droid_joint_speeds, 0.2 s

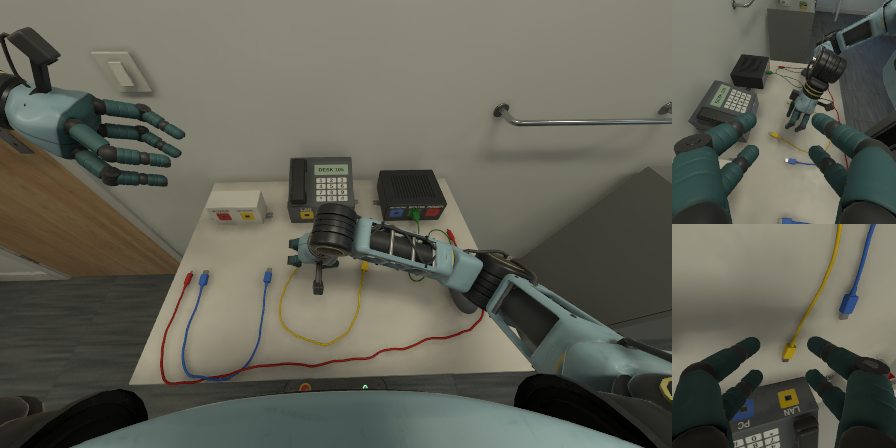R joints 46 17 -68 117 38 -95 -9, 393 50 85, 30 25 -92, -3 97 25, 43, tips 19 -30 131, 19 30 131, -19 30 131, -19 -30 131. L joints 43 73 -11 108 -48 89 -133, 410 239 372, 9 -82 -57, -99 -13 2, 51, tips 19 33 131, 19 -34 131, -19 -34 131, -19 34 131. Torso joints 680. Base. Head -2 53. Camera 127 -1 572, 60 -2 -80, -3 -100 0

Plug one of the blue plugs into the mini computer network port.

[0.45, -1.28, -0.14, -1.64, 0.67, -0.46, 0.06, 0.61, 0.000, 0.000, 0.000, 0.000, 0.000, 0.000, 0.000, 0.000, 0.000, 0.000, 0.000, 0.000, 0.02, 0.00, 0.00, 0.01, 0.00, 0.01, 0.02, 0.54, 0.000, 0.000, 0.000, 0.000, 0.000, 0.000, 0.000, 0.000, 0.000, 0.000, 0.000, 0.000, -0.004, 0.000, 0.000, 0.00, 0.00, 0.00]
